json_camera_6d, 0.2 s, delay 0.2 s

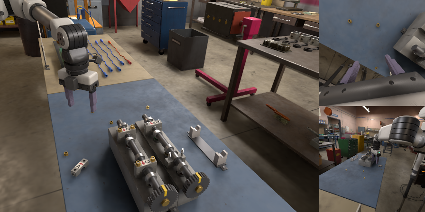R -254 -3 746, -6 85 53, 95 22 -23, 74. Base. Camera 530, 6 -85 -52
{"arm": {"position": [-0.254, -0.003, 0.746], "rotation": [0.314, -0.487, 0.815, 0.947, 0.217, -0.235], "gripper": 0.074}, "base": [0.000, 0.000, 0.000]}

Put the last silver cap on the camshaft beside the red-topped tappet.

{"arm": {"position": [-0.247, 0.044, 0.714], "rotation": [0.767, -0.297, 0.568, 0.638, 0.442, -0.630], "gripper": 0.074}, "base": [0.000, 0.000, 0.000]}
